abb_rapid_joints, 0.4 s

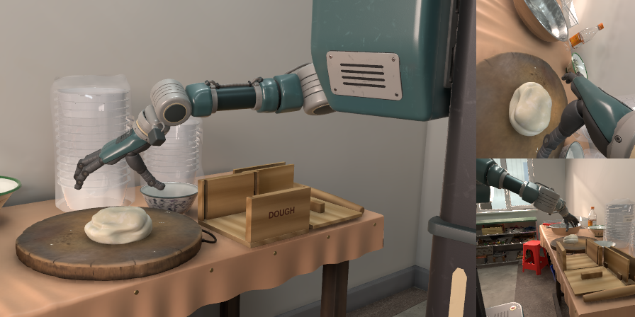R joints 61 20 -80 85 34 -56 21, 617 58 126, 21 -19 -96, 70 71 2, 96, tips 15 -36 107, 21 130 107, 4 130 108, -13 131 104, -31 125 83. Torso joints 696. Base. Camera -353 757 446, 66 -72 -21, -73 -68 2
MoveAbsJ [61.0,20.2,-79.6,84.6,34.3,-56.1,21.3], vmax, fine, tool0;
g_MoveTo 96.0;
Set_thumb [14.7,-36.4,106.7];
Set_index [21.3,130.1,107.1];
Set_middle [4.4,130.4,108.1];
Set_ring [-12.8,131.0,104.2];
Set_little [-30.7,125.2,83.1];
Set_torso [696.4];
Set_base [0.0,0.0,0.0];

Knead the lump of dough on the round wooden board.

MoveAbsJ [61.6,21.3,-85.4,86.2,29.1,-49.4,13.6], vmax, fine, tool0;
Set_thumb [14.7,-36.6,106.5];
Set_index [21.3,130.0,106.4];
Set_middle [4.3,130.4,108.0];
Set_ring [-12.7,131.3,104.6];
Set_little [-31.1,124.9,83.5];
Set_base [0.0,-0.1,0.0];
